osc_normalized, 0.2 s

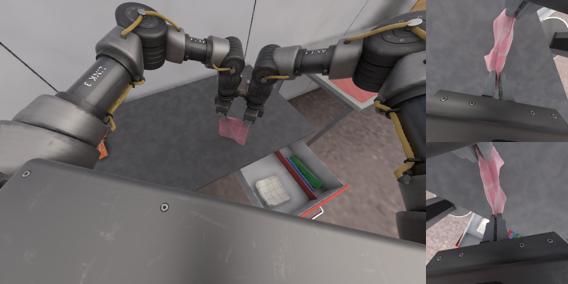R 541 -58 997, 0 0 -100, 99 -17 0, 3. L 560 54 996, 0 0 -100, -99 17 0, 9. Base. Head 12 60. Camera 116 14 1522, 49 10 -87, 21 -98 0

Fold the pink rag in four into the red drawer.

[0.002, -0.004, -0.002, 0.000, 0.000, 0.000, 0.98, 0.000, 0.000, 0.000, 0.000, 0.000, 0.000, 0.90, 0.000, 0.000, -0.201, 0.000, 0.000]
